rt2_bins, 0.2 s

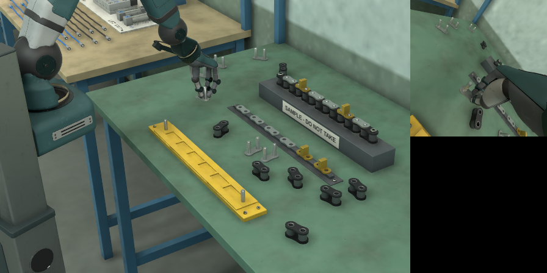R 524 -71 99, -8 -4 -100, 99 -11 -8, 2, tips 15 38 124, 21 55 125, 4 55 125. Base. Camera -682 -1305 950, 60 62 -50, 70 -72 -5

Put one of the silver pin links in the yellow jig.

0 118 127 129 128 128 128 255 128 128 128 128 128 128 128 128 128 128 128 128
